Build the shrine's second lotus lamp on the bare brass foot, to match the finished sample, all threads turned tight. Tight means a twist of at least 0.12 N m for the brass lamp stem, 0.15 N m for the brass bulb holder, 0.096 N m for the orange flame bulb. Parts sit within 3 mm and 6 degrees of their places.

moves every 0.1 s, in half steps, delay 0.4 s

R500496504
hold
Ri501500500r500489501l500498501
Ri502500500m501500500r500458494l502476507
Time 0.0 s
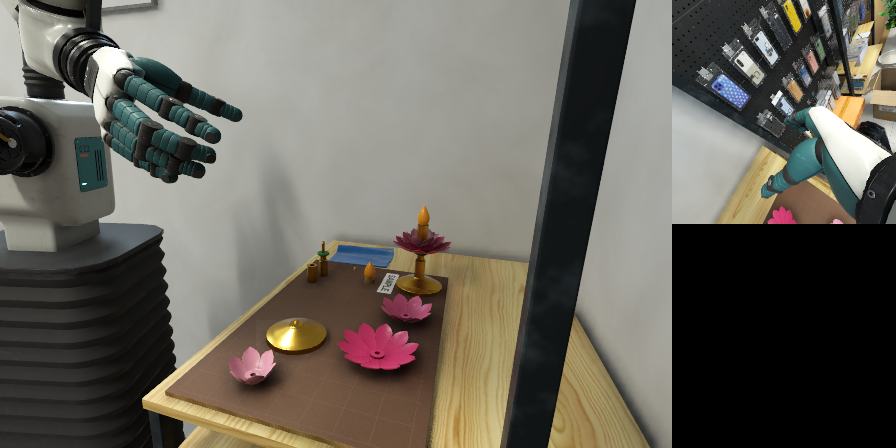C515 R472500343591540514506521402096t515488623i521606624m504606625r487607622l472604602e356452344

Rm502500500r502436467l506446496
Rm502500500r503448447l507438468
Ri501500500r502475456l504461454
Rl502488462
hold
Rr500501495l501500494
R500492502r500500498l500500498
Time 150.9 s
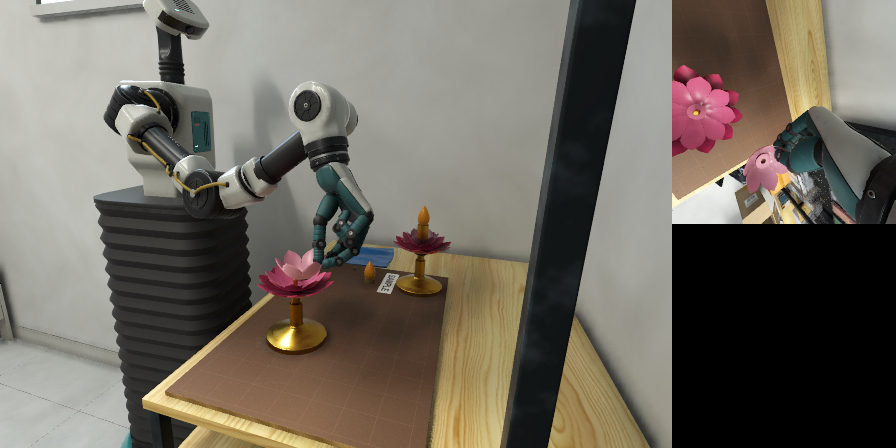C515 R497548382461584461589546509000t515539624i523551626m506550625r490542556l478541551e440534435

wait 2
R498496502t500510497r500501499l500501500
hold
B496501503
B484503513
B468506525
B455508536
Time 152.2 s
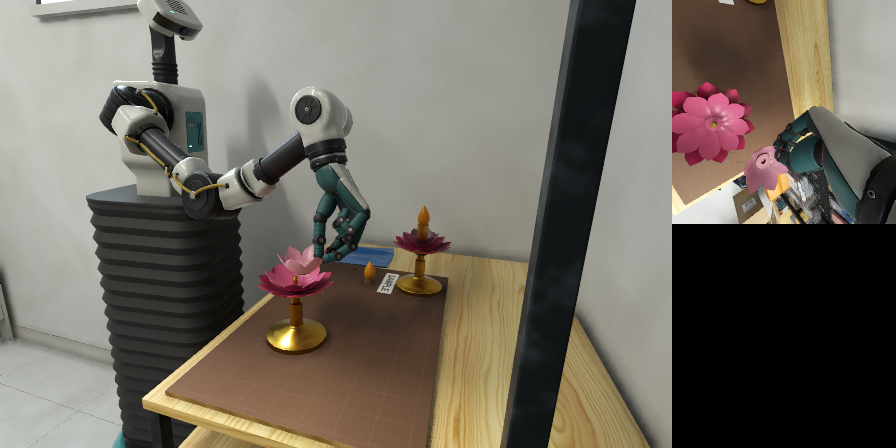C515 R493548400465584458587545517000t515539624i523551626m506550625r490543556l478542551e431535447

hold
hold
hold
hold
hold
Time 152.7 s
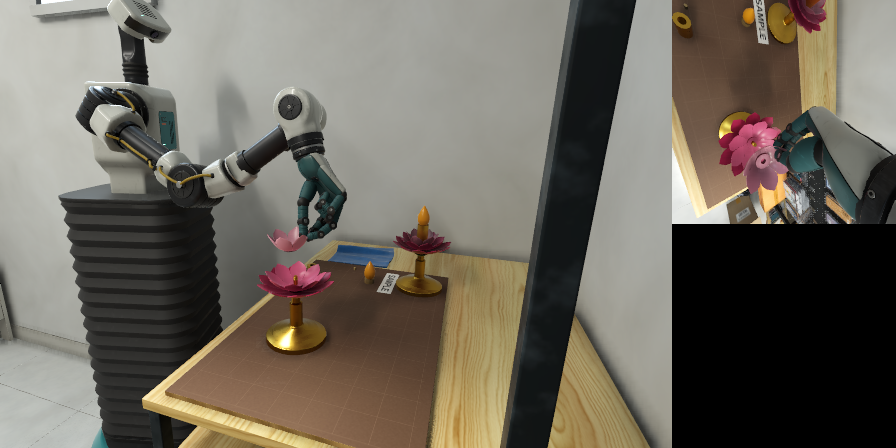C515 R489548412468584455586545523000t515539624i523551626m506550625r490543556l478542551e426534456

hold
hold
hold
hold
hold
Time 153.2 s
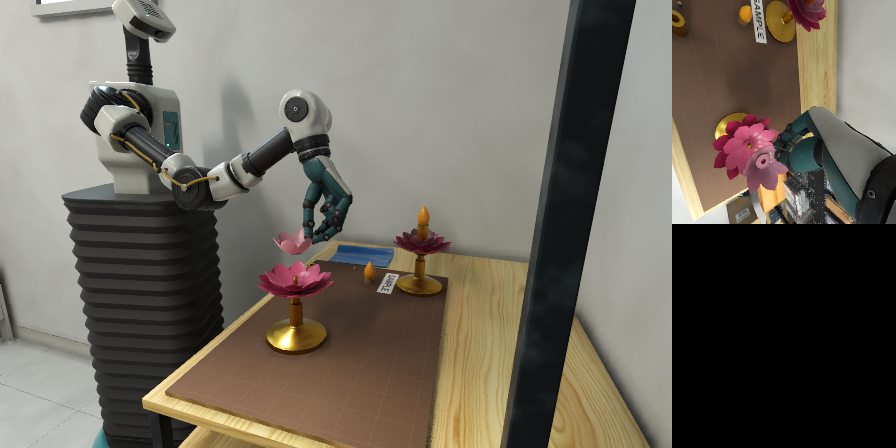C515 R490548412468584455586545523000t515539624i523551626m506550625r490543556l478542551e426534456

R492494512500486502500
R488496520502472506500
R487504524502464508500
R488512522502464508500
R490518520502464506500
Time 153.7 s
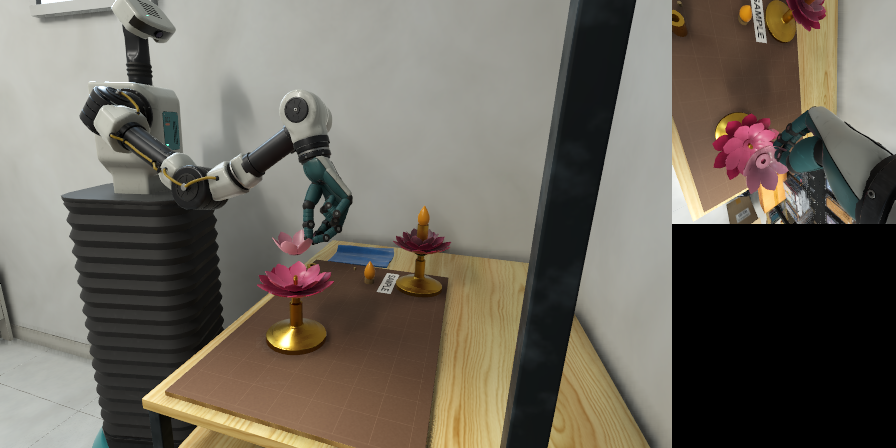C515 R491549413468584455585546525000t515539624i523551626m506550625r490543556l478542551e426535456

R490522518502466506500
R492526512502474506500
R496526508500482504500
R498516504500490502500
hold
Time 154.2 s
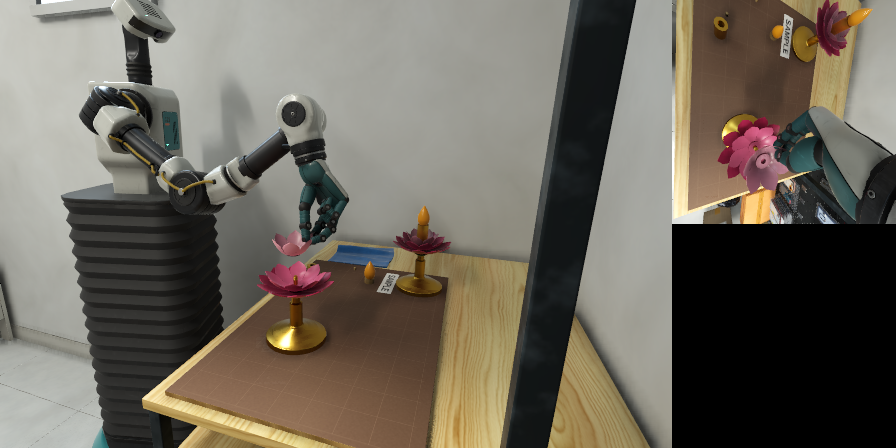C515 R489552417478583448571550550000t515539624i523551626m506550625r490543556l478542551e423539456

hold
Rt500511496i499495498
hold
R498502500
R500510496
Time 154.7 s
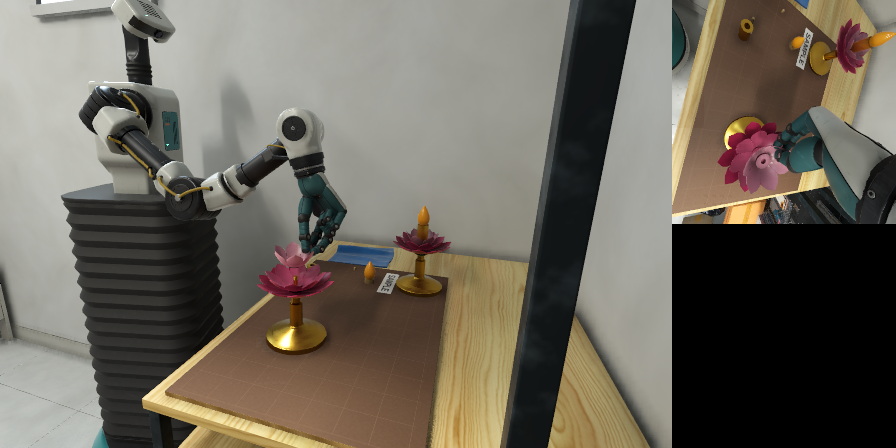C515 R489556418481582447565551556000t515539624i523551626m506550625r490543556l478542551e422540456

R500516496502500502500
R502510498
R500504500
R500500500
R498500500
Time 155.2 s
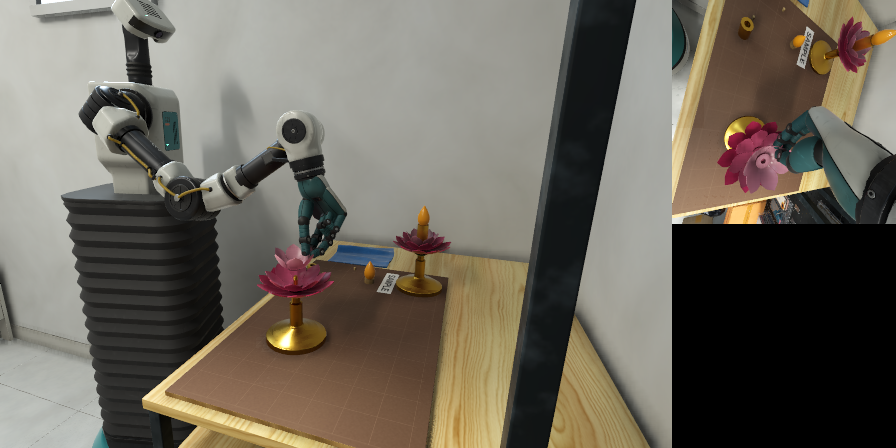C515 R489559417481583447565551556000t514539624i523551626m506550625r490543556l478542551e422541456

R498500500
R498500500
R498502502
R498502502
R498502502
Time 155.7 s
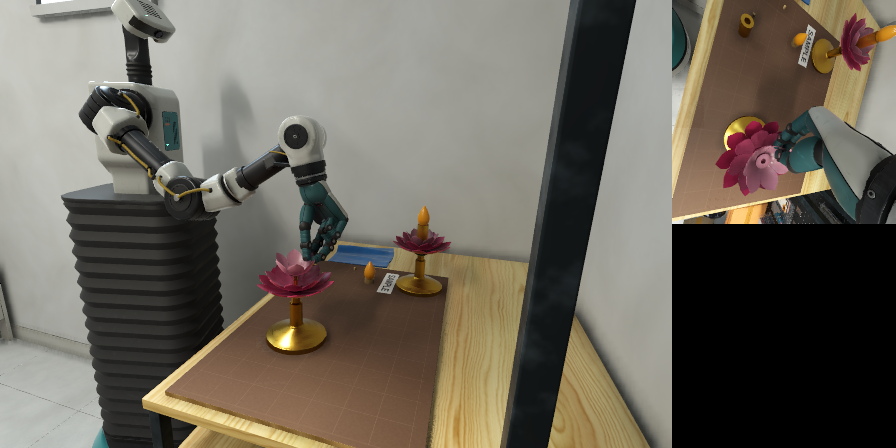C515 R489560416481583447565551557000t514539624i523551626m506550625r490543556l478542551e422540455

R498502502
R498502504
hold
R496500502
hold
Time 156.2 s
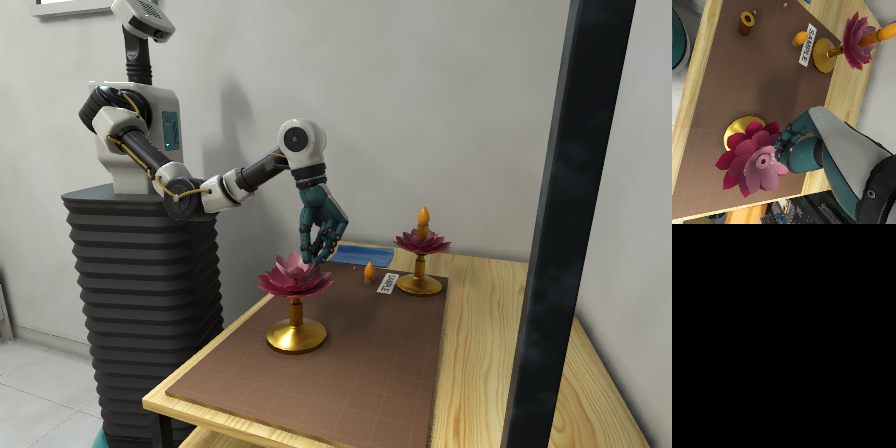C515 R489561416481583447565551557000t514539624i523551626m506551625r490543556l478542551e421541455

hold
hold
R498500502
R498504502
R498506502
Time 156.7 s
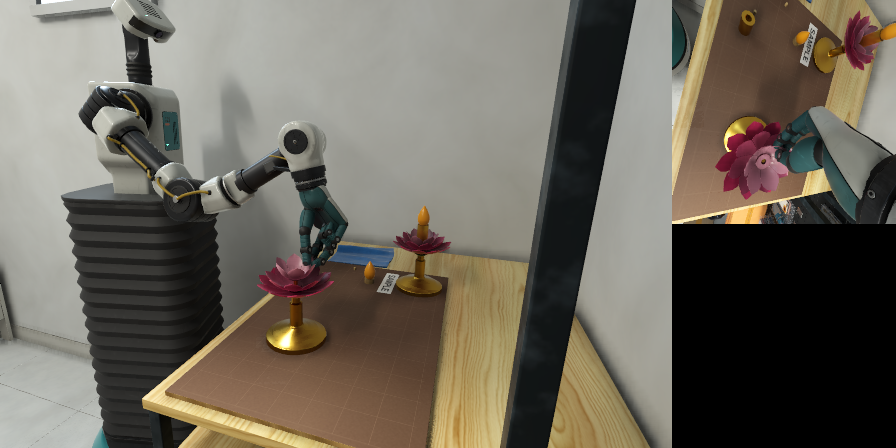C515 R489562416481583447565551557000t514539624i523551626m506551625r490543556l478542551e421541456

hold
hold
hold
R496496502t500505498i500497499m500497499
Rt501500500i500499500m500499500
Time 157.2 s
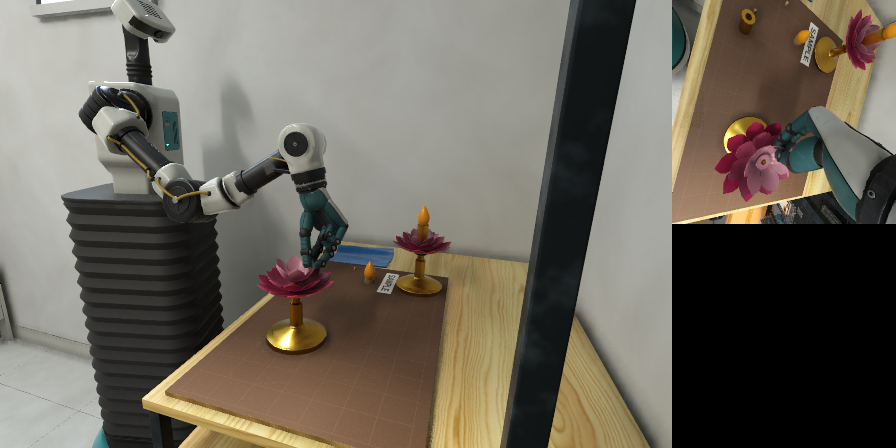C515 R489563416481583447565551557000t514539624i523551626m506551625r490543556l478542551e421542456

R498496502t500498500i500502500m500502500
Rt500496500i500505500m500504500
Rt500492500i500509499m500511499r500499502l500499501
Ri500510500r500498506l501498505
Rt500498500i500506500m500506500r500499504l500499503
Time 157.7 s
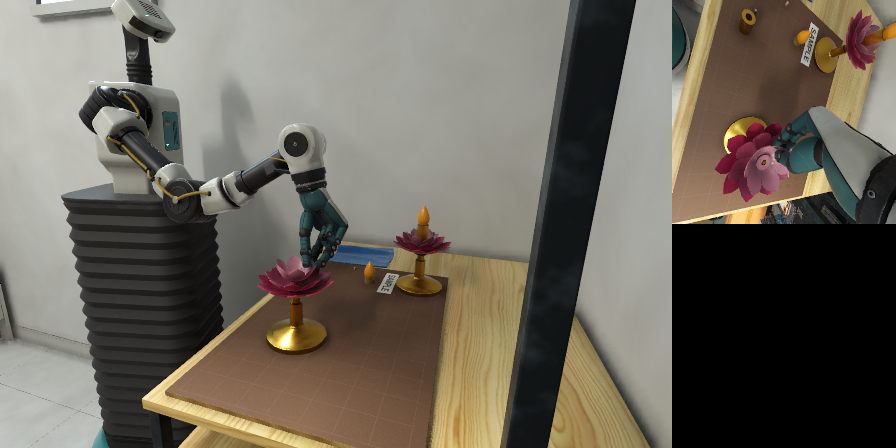C515 R489563416481583447565551557000t515538624i524552626m506551626r490543556l478542551e421542456

Rr500497504l501498505
R498494504r500499505l500499504
Rt501501500
R500492504
R500490504r500500502l501500501
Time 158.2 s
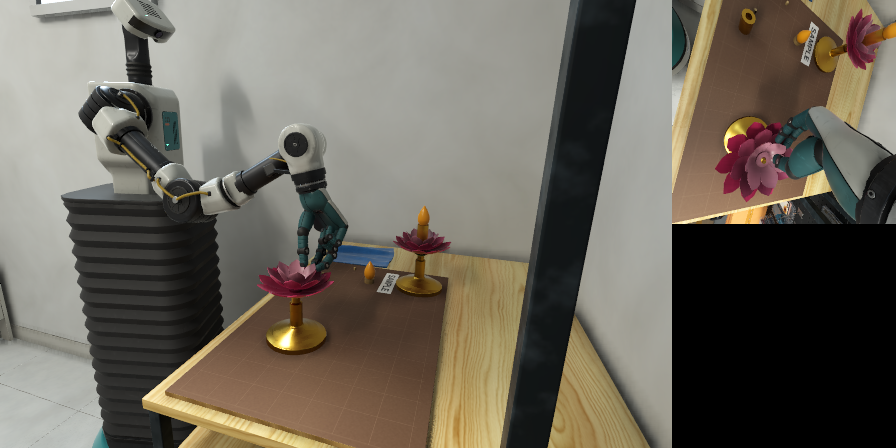C515 R489563416480583447565551557015t514532624i524561625m506562625r490541560l478540555e421542456

R500488504r500500501l501500501
R500486506
R502484506
R502484506
R504482506
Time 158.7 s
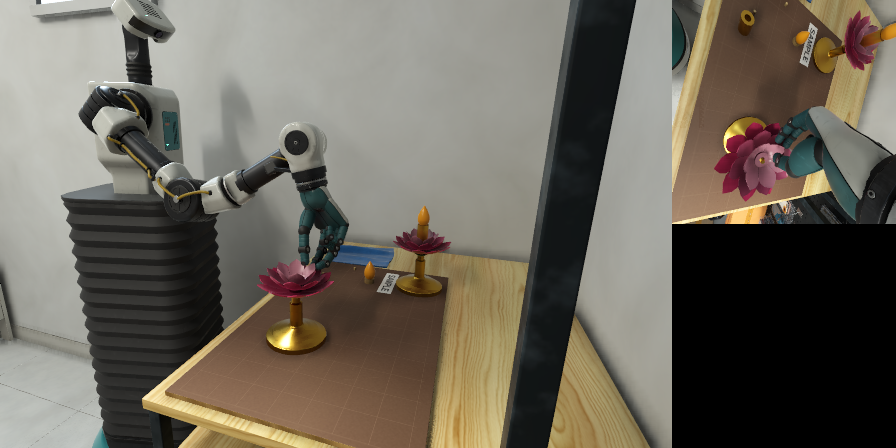C515 R490562417481583447565551557014t515533624i524561625m506561625r490540566l479539559e421541456

R504478508
R504480508
hold
hold
hold
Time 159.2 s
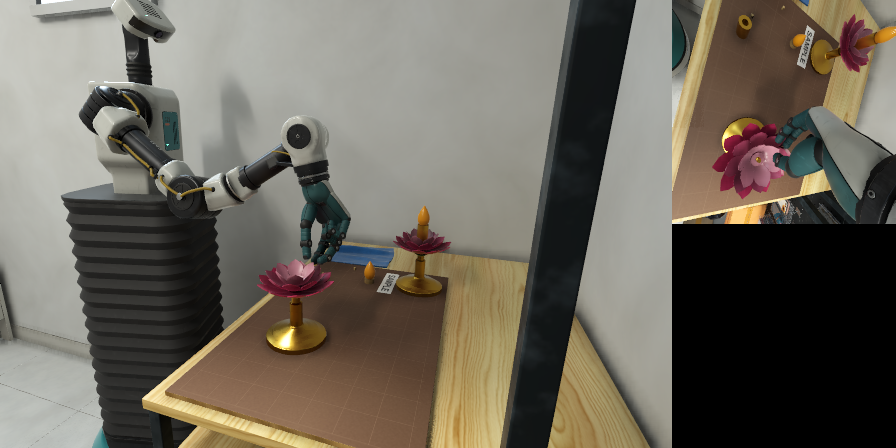C515 R491559418481583447565551557014t515533624i524561625m506561625r490540566l479539559e423539457

R496480502t500487500i500512500m500512500
R496464506500502496500t500485500i500515500m500515500
R495460528502502484500
R491474556503502474500
R486490574505500466500
R486500580509500464500
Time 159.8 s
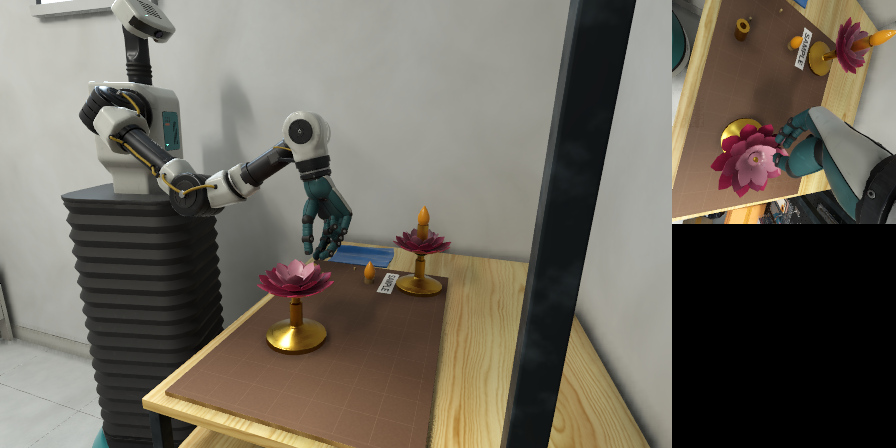C515 R491556418481583447565551557025t515527624i524567626m506567625r490540566l479539559e424538457

R486510582511498464500
R488516586515498468500
R488522594521496474500
R488524600528496483500
R488528602532494491500
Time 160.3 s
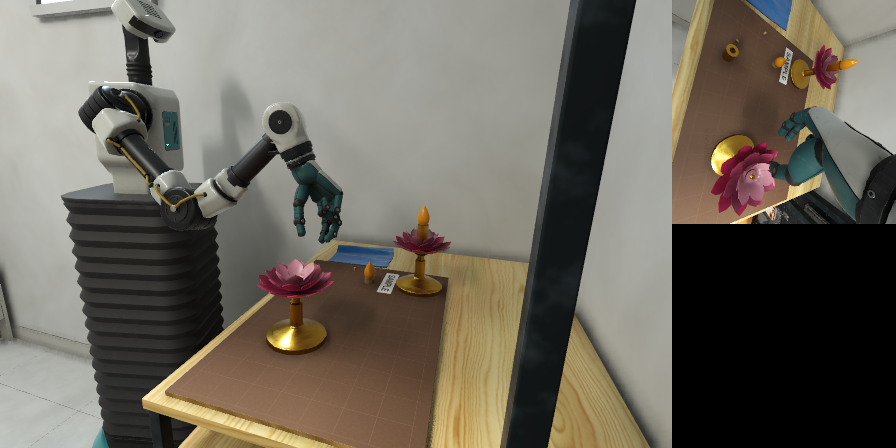C515 R489553434504588452576528558044t515518624i524576625m506576625r490540566l479539559e413551459

R490532598534496497500
R492534590534496507500
R494534580532498515500
R496538572530500521500
R497544564529500523500
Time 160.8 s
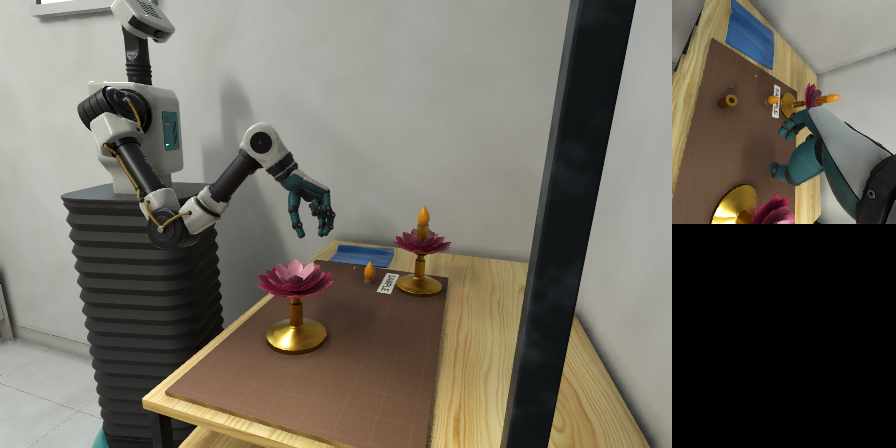C515 R487559456517594471577506564044t515518624i524576625m506576625r490540566l479539559e404562467

R497550546522500518500
R499548524514500512500
R498532508
R498512504
hold
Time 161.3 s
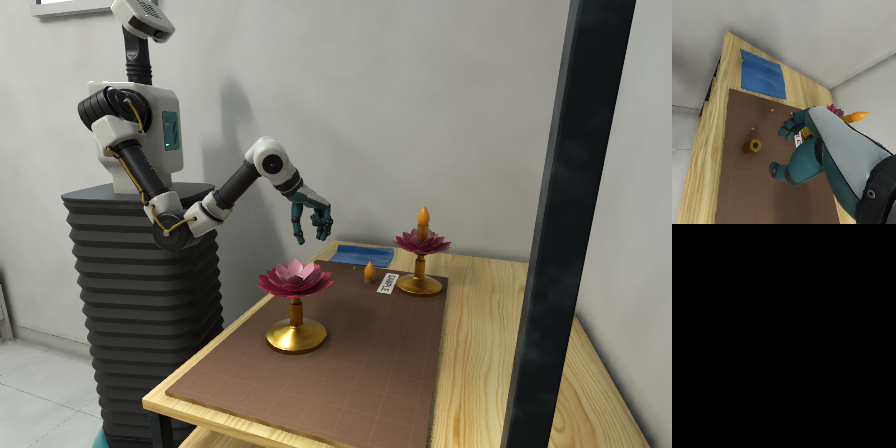C515 R486570475503600496576501565044t515518624i524576625m506576625r490540566l479539559e404564475

hold
hold
R500512502
R500528502
R498548502
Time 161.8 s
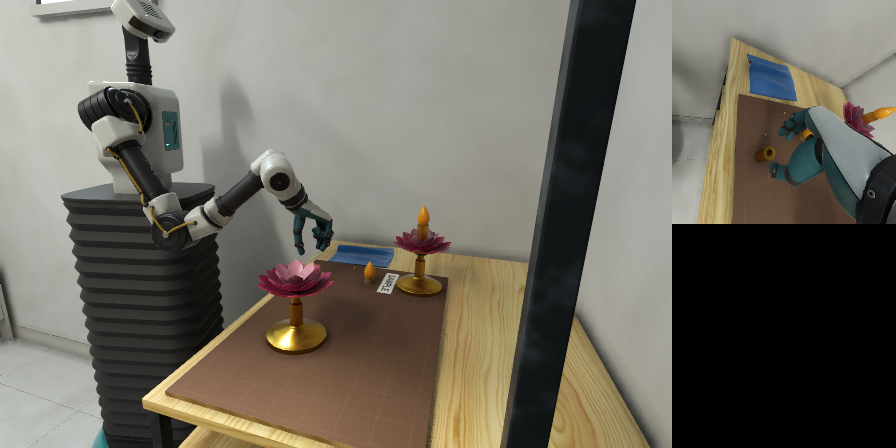C515 R486576477499600500576500565044t515518624i524576625m506576625r490540566l479539559e402565475

R498554502
R498546502
R498528502
R498510502
R498502502
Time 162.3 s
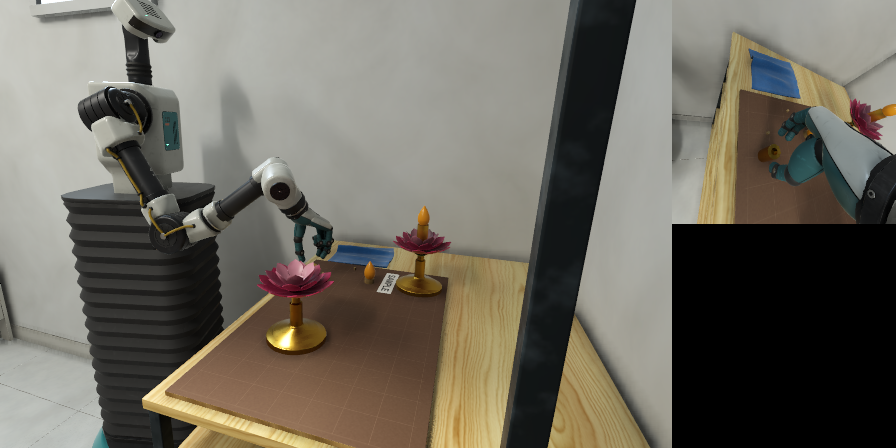C515 R486584477499600500576500565044t515518624i524576625m506576625r490540566l479539559e399567476

hold
hold
Rt500512500i500488500m500488500
hold
Rt500512500i500487500m500488500
Rt500505500i500494500
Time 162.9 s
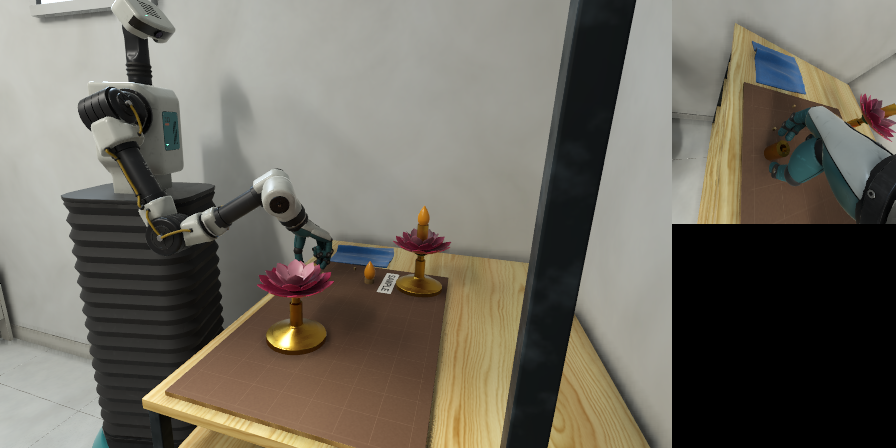C515 R486588477500600500576500565044t515518624i524576625m506576625r490540566l479539559e398568476

Rt500499500i500499500m500499500
Rt500503499i499498499m500498499
Rt501508497i499497498m500496497r500500497l500500497
Rt501511497i499496498m500495497
R498494502r500500497
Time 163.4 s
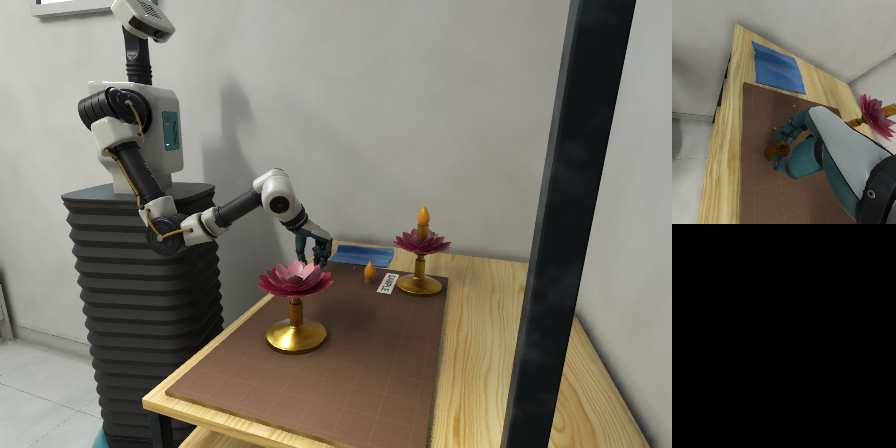C515 R486588477500600500576500565021t515528625i524564626m506565626r490540566l479539559e398568476

R498490502t501510498i499494499m500494499r500500497l501501498
R498482502r500500497l501501498
R498476502t500510498l501501498
R500468502r500500497l500500498
R498462502
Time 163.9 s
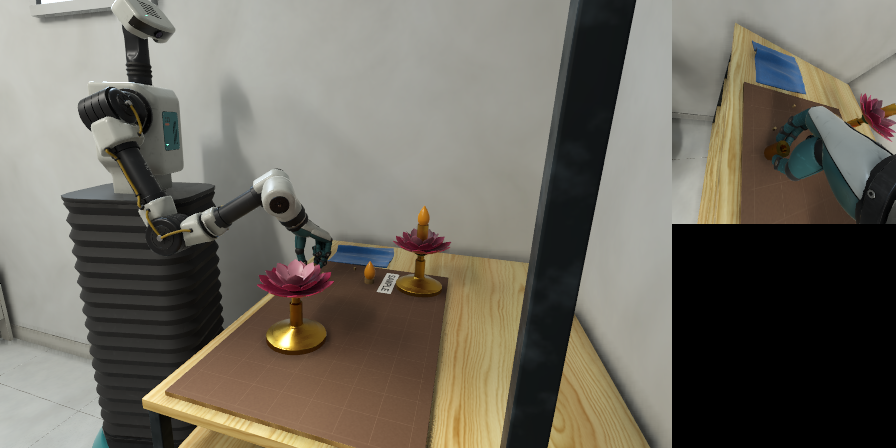C515 R486588477499600500576500565019t515529624i524564625m506564625r490540562l479540556e398568476

R498466502r500501497l500500498
R498478502
hold
Rt501511497r499501499l500501499
hold
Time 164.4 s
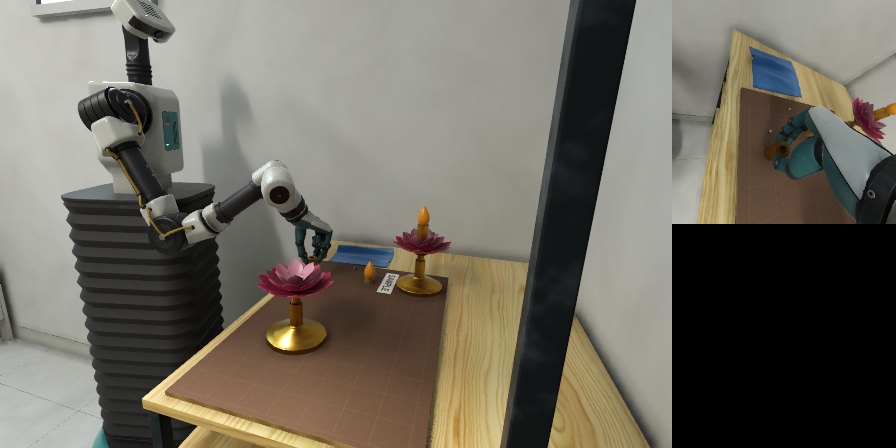C515 R486581476500600500576500565019t515529624i523563625m506563626r491540558l479540553e400566475

R498494500
R498480486r500502499l500501499
R497464468500496498500
R495450448500494498500
R493442432500492500500
R492436420500490500500
R492434414500488500500
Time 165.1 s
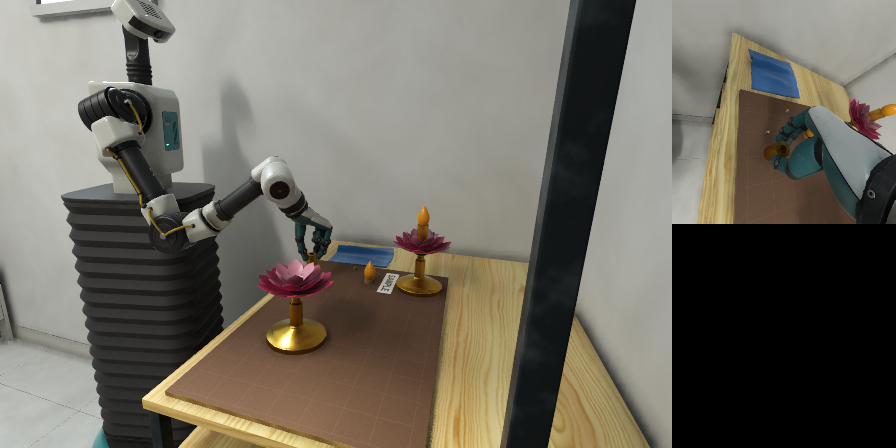C515 R486578474500600500575500566019t515529624i523563625m506563626r490543556l478542551e401565472

R492432408500486500500
R494432408500486500500
R492436406500486500500
R492438404500486500500
R492440404500486500500
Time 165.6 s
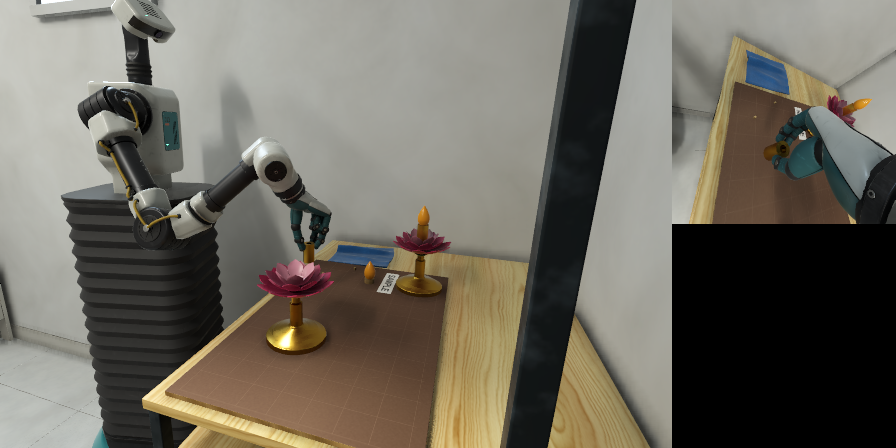C515 R485565456500600500570500571019t515529624i523563625m506563626r490543556l478542551e403554449

R492442400500488500500
R492450402500488500500
R492460404500490500500
R492478414498490500500
R493498430498492500500
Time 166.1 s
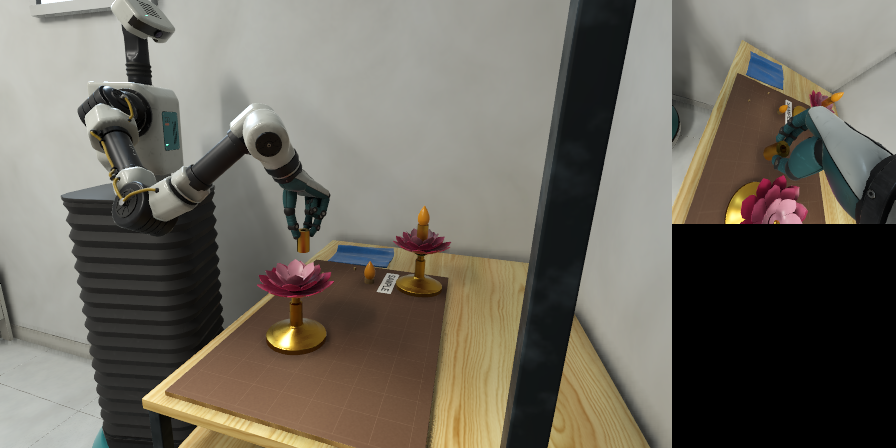C515 R484551432500600500561500579019t515529624i523563625m506563626r490543556l478542551e406537433

R493520458
R496528484
R496522498
hold
hold
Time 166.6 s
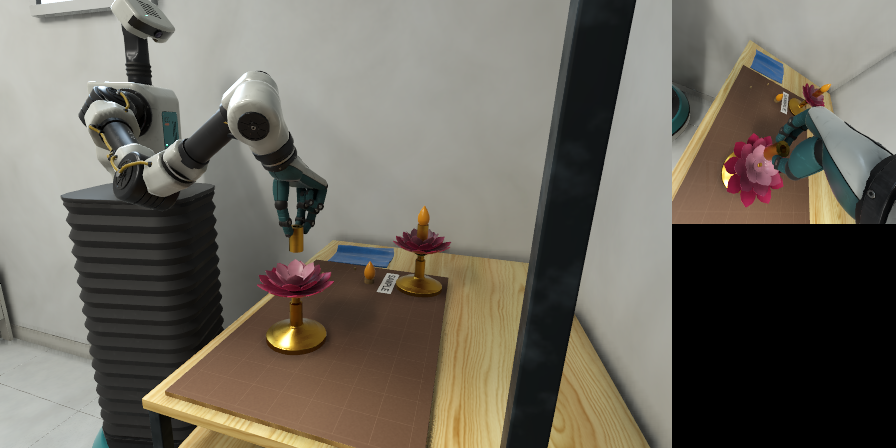C515 R483546411500600500554500584019t515529624i523563625m506563626r490543556l478542551e411525430

hold
R498506504
R498518506
R498526506500498500500
R498524504
R498516502
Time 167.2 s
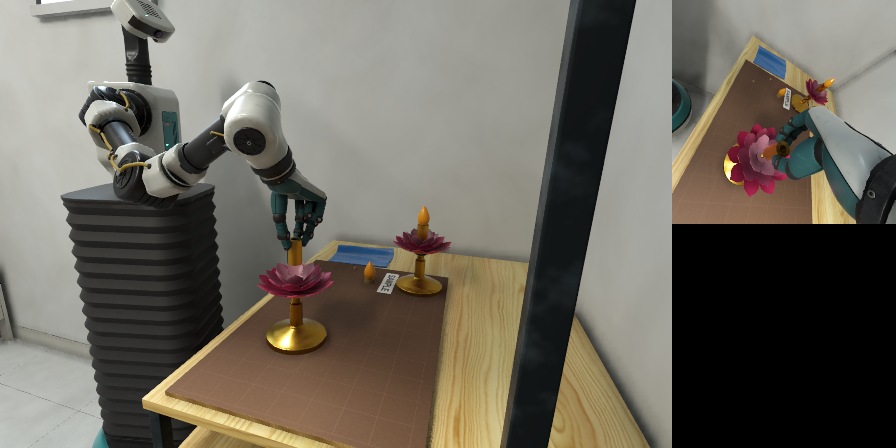C515 R482550410500600500554500584019t515529624i523563625m506563626r490543556l478542551e410527430

R496508502
R496506502
R496508502
hold
R498500504
